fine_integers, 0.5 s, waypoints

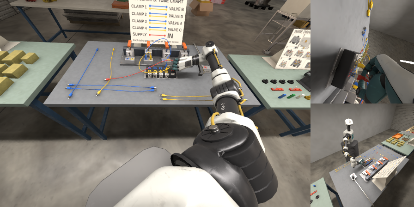R 532 -549 68, 90 17 -40, -19 98 0, 2, tips 18 34 106, 19 56 108, 7 45 63, -10 43 55, -22 42 50. Base. Camera 101 -52 503, 43 -38 -82, -59 -80 6
53204,-54851,6802,-1841,19739,1242,164,1789,3413,10614,1853,5632,10779,667,4522,6261,-1008,4330,5525,-2198,4236,5036,0,0,0

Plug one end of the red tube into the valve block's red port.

53075,-54958,6270,-1827,19747,1237,0,1851,4309,10123,2024,4732,10287,668,4521,6184,-1023,4359,5511,-2124,4147,5082,-7,17,-4
